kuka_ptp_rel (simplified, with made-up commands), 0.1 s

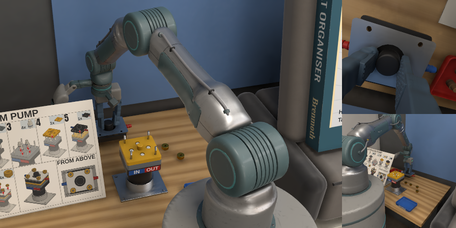R joints -17 70 64 0 46 13, 699 199 75, 0 0 -100, -7 100 0, 32. Torso joints 378. Base. Camera -619 366 1086, 77 -24 -59, -26 -96 5

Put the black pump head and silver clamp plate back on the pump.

PTP_REL {A1 -0.01, A2 -2.57, A3 1.01, A4 0.01, A5 1.57, A6 0.00}
GRIP(21.6)
